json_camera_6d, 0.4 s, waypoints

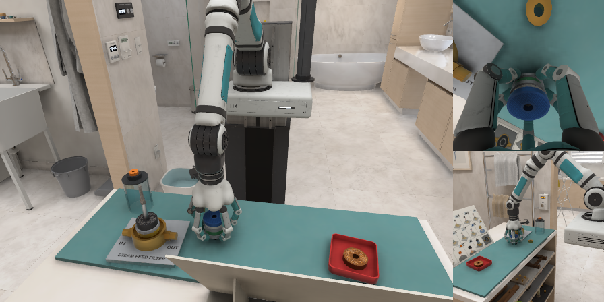R -29 198 749, 4 89 46, 93 13 -34, 53, tips 0 -35 146, 33 -11 147, 20 27 147, -20 28 146, -33 -11 147. Base. Camera 553, -4 -89 -46
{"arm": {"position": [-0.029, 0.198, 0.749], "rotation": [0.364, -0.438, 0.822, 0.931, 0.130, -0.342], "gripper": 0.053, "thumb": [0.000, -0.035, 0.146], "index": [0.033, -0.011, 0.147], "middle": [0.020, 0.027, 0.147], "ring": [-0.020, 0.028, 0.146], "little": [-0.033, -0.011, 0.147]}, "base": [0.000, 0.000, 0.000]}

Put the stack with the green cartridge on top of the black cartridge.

{"arm": {"position": [-0.031, 0.174, 0.737], "rotation": [0.364, -0.438, 0.822, 0.931, 0.131, -0.342], "gripper": 0.037, "thumb": [0.000, -0.026, 0.143], "index": [0.019, -0.006, 0.142], "middle": [0.012, 0.018, 0.142], "ring": [-0.013, 0.017, 0.142], "little": [-0.021, -0.007, 0.142]}, "base": [0.000, 0.000, 0.000]}
